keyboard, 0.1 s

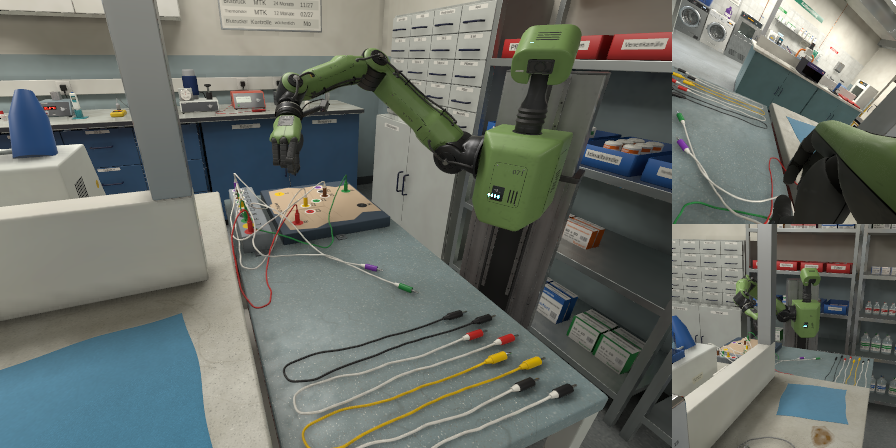R -95 247 741, 4 97 -23, -7 -22 -97, 6, tips 18 32 106, 18 62 108, 6 43 74, -10 40 66. Base. Camera 411, 0 45 89, 100 -1 0

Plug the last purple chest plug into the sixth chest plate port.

B 0 0 2.6
